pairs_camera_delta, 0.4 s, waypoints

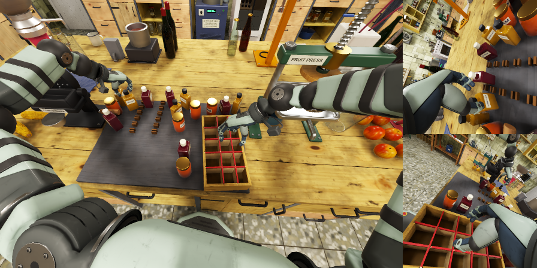R 103 22 507, -7 77 63, -93 -28 24, 53, tips 13 7 105, 20 73 105, 5 72 105, -8 34 56. L -343 -190 658, -15 49 86, -60 65 -47, 37, tips 13 -14 105, 20 -63 105, 6 -64 105, -8 -34 55. Base. Head 13 56. Camera 621, 0 -56 -83

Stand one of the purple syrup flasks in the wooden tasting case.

R: position x=-161 y=-11 z=+34 rotation rx=-8.9 ry=-11.3 rz=-8.9 grip=+1 thumb thumb_x=+0 thumb_y=-1 thumb_z=+0 index index_x=+0 index_y=+1 index_z=+0 middle middle_x=+0 middle_y=+0 middle_z=+0 ring ring_x=+0 ring_y=+0 ring_z=+0 | L: position x=-94 y=-73 z=+64 rotation rx=+3.3 ry=-13.2 rz=-12.1 grip=-1 thumb thumb_x=+0 thumb_y=+0 thumb_z=+0 index index_x=+0 index_y=+0 index_z=+0 middle middle_x=+0 middle_y=+0 middle_z=+0 ring ring_x=+0 ring_y=+0 ring_z=-1 | base forward=+0 left=+0 turn_left=+0.0
